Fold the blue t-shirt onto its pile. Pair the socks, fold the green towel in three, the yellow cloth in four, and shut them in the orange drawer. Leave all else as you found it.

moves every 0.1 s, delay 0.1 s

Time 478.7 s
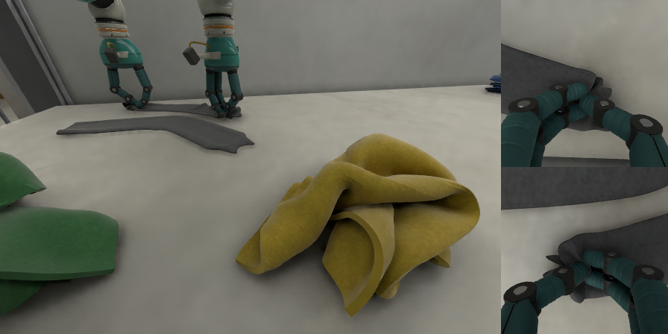C532 R481529365500600500426500567000t500495641i512506643m488507644e514465298 L416527382499600504403500475000t500504642i512495644m488497644e418467306 E500532

Ri500482491
Rt500521487
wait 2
R500499500e521501511 L500500499
R500495498e535500518 L500496498
R502491497e530497515 L500492497i500520490m500518490
R501488495m500482491e520495509 L500490496
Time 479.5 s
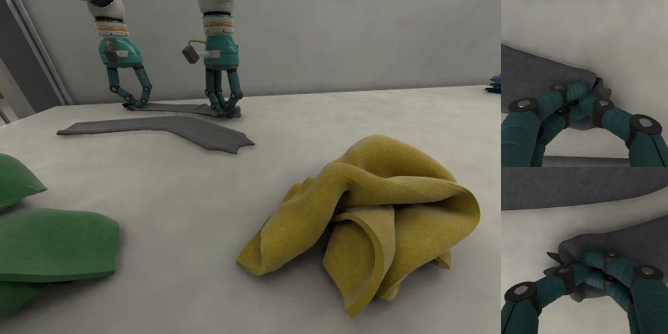C532 R481528364500600500426500567000t500496641i512506644m488507644e522466301 L416526382499600503403500475000t500503642i512495644m488498644e417466305 E500532

R500486495500501500500 L500487495m500513493
R500486495 L501487495i500521489
R501485494 L500486494
R501484493 L500485493t500480487
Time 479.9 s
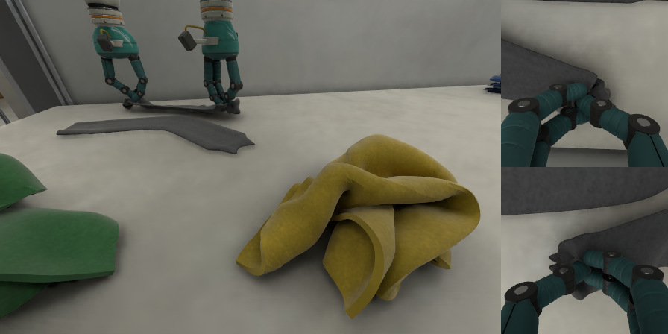C532 R481522362500600500426500568000t500496641i512506644m488506644e529463305 L417521380499600503403500475000t500501641i512494645m488505640e411464303 E500532

R500483492 L500483492
R500482492 L500482491
R501481491e509487504 L500480490i500522489m500510494
R500480490e510486502 L500479488
